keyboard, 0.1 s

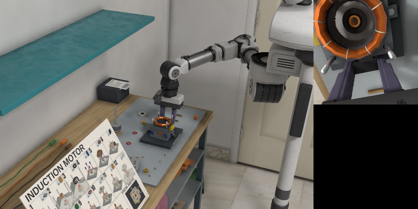R 65 855 1521, -1 100 0, -92 -1 39, 35. Base. Camera 1733, 1 46 89, 100 -2 0

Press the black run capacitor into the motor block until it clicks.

> z15
